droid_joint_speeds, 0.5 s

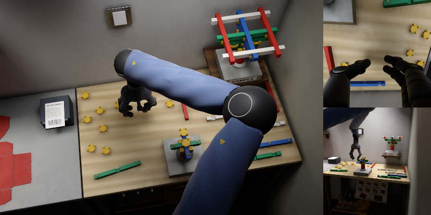R joints 117 16 -121 101 -60 23 58, 752 14 111, -3 4 -100, -43 90 5, 34, tips 0 -29 177, 15 28 178, -15 27 178. Torso joints 574. Base. Camera 169 -286 1343, 44 15 -88, 30 -95 -1

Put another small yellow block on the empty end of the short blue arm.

[-0.13, -0.29, -0.03, -0.27, 0.08, 0.00, -0.23, 0.78, 0.000, 0.000, 0.000, 0.000, 0.000, 0.000, 0.000, 0.000, 0.000, 0.003, 0.000, 0.000, 0.000]
